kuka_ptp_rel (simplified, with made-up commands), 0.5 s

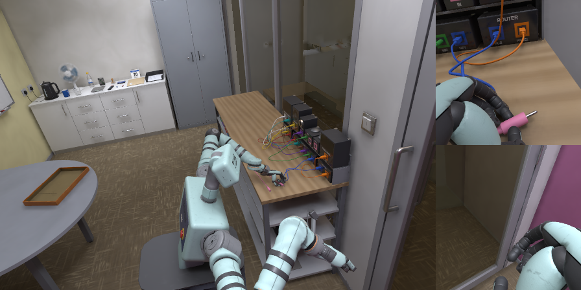R joints 150 122 -95 131 -140 111 -109, 471 -402 243, 46 24 -85, 47 -88 1, 12, tips 14 22 91, 14 57 92, 6 36 62. L joints 114 102 -117 128 -159 30 -62, 544 289 -1, 21 -54 -81, -93 -37 0, 2, tips 15 -27 91, 16 -48 92, 5 -36 62. Torso joints 98. Base. Camera 105 -897 1013, 8 87 -49, 98 -17 -13

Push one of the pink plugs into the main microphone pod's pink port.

R: PTP_REL {A1 0.02, A2 0.05, A3 0.04, A4 0.05, A5 -0.01, A6 0.05, A7 -0.04}
R: GRIP(12.7)
L: PTP_REL {A1 2.82, A2 1.94, A3 -0.26, A4 0.58, A5 6.43, A6 0.32, A7 -6.24}
L: GRIP(0.0)
L: SET_thumb({thumb_x 0.8, thumb_y -6.5, thumb_z -2.3})
L: SET_index({index_x 0.6, index_y 5.0, index_z -1.3})
L: SET_middle({middle_x 0.1, middle_y 0.0, middle_z -5.3})
